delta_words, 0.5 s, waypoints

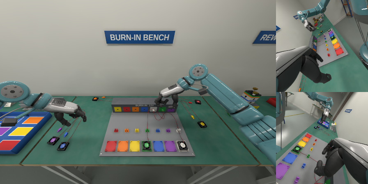R 139 356 333, -8 98 -20, -98 -5 17, 14, tips 17 26 107, 18 68 107, 7 44 74. L -286 368 259, 4 100 1, -95 4 -32, 33, tips 15 -13 124, 15 -80 125, 7 -43 74. Base. Head 0 37. Camera 517, 0 60 80, 100 0 0

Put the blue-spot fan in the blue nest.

R left 21 up 4 near 36 tipnear 19 cw 6 tipleft 3 open 1t500500500i500500500m500500500 L left 98 down 41 near 37 cw 12 open 1t501500500i501499501m500500500
